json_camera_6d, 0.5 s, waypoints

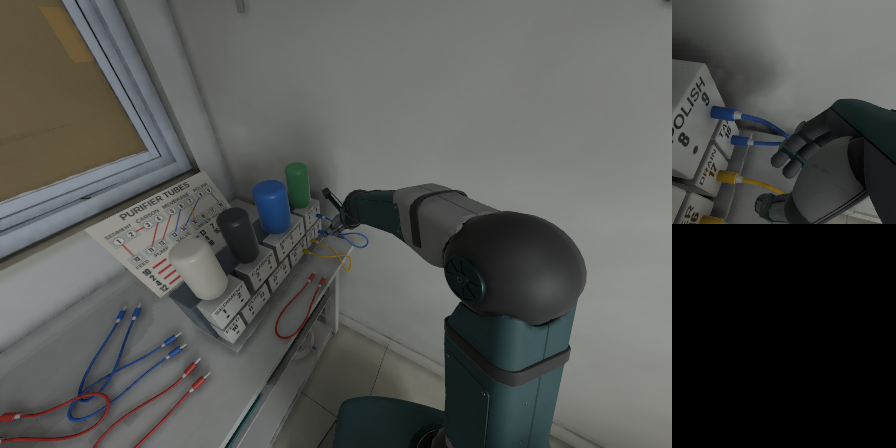R -18 26 749, -62 53 58, 55 -24 80, 28, tips 15 25 124, 21 68 125, 4 68 125. Base. Camera 1397, 0 -75 -66
{"arm": {"position": [-0.018, 0.026, 0.749], "rotation": [-0.562, -0.814, 0.145, 0.548, -0.235, 0.803], "gripper": 0.028, "thumb": [0.015, 0.025, 0.124], "index": [0.021, 0.068, 0.125], "middle": [0.004, 0.068, 0.125]}, "base": [0.000, 0.000, 0.000]}

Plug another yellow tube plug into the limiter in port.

{"arm": {"position": [-0.013, 0.024, 0.746], "rotation": [-0.557, -0.817, 0.149, 0.555, -0.232, 0.799], "gripper": 0.028, "thumb": [0.015, 0.026, 0.124], "index": [0.021, 0.069, 0.126], "middle": [0.004, 0.068, 0.125]}, "base": [0.000, 0.000, 0.000]}
